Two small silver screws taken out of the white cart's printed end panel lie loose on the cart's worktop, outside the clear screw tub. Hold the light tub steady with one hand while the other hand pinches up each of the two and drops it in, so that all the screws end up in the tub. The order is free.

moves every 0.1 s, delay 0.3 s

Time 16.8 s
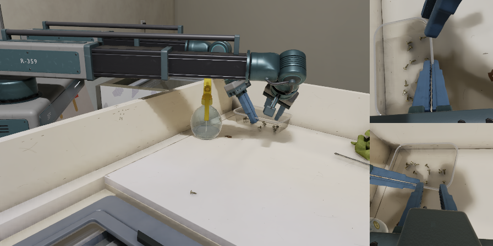C520 R567580479511571570579537450028e534535441 L558590495546586481437517425002e505535515

R481503450495517496500
R479503451494518497500
R476503453494518497500
R473503454494517498500
R471503456494517499500
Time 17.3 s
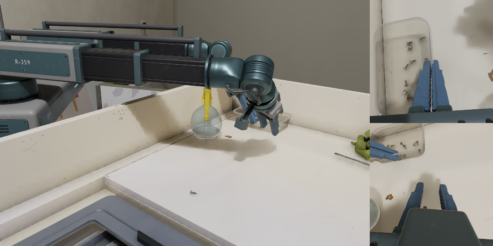C520 R558582452537573557561527425028e510535425 L558590495546586481437517425002e505535515

R469504457493518499500
R465504459493518500500
R463504461493517501500
R461504462493517501500
R459504464493517502500
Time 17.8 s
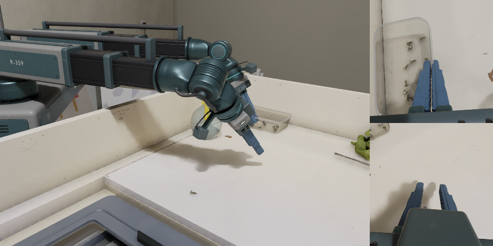C520 R544584430553577536537517409028e491535420 L558590495546586481437517424002e505535515

R457505466494517503500
R456506468494516505500
R458508472495516507500
R461509477496515509500
R470508483497512509500
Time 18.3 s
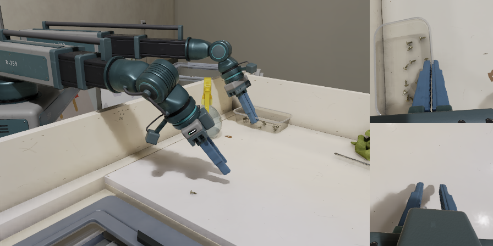C520 R520587409556582507504506400028e464535418 L558590495546586481437517424002e505535515

R479506489498509507500
R490503495499505504500
hold
R499499501
hold
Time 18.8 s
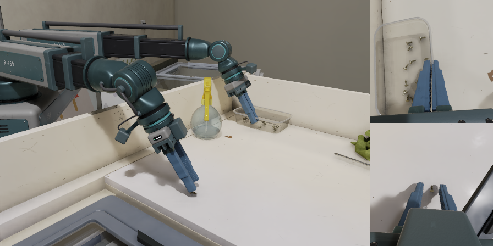C520 R507591400546589494484501401028e457535419 L558590495546586481437517425002e505535515

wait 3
R500499502
hold
hold
R499499501500500500500
hold
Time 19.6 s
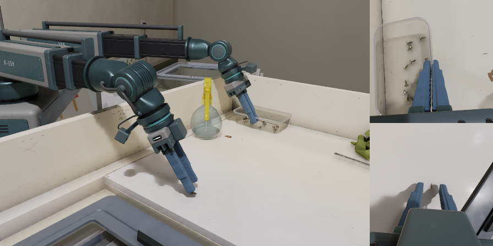C520 R507591400545589493484501401028e457535419 L558590495546586481437517425002e505535515

R499500500500500501500
R500502500500500503500
R501503500500500505500
R501504499501500506500
R499505500502500507500
R499505500501500508500
R499503501500500506500
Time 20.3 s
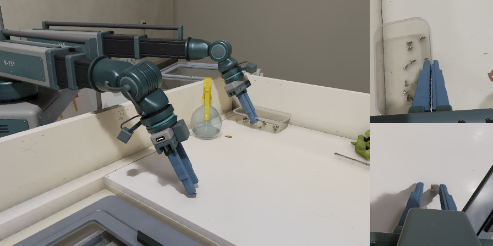C520 R507592400541591493484500401028e460535419 L558590495546586481437517425002e505535515

R499501501501500504500
R499500501501500503500
R499500500500500503500
R499499501500500500500 L499499501500500500500
hold
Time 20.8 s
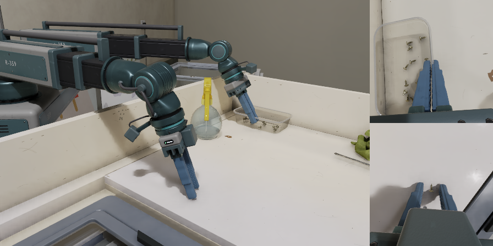C520 R507595400531595495484500401028e467535417 L558590495546586481437517425002e505535515

hold
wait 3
R499499501501500500480
R499498501500500499500
hold
R499498501
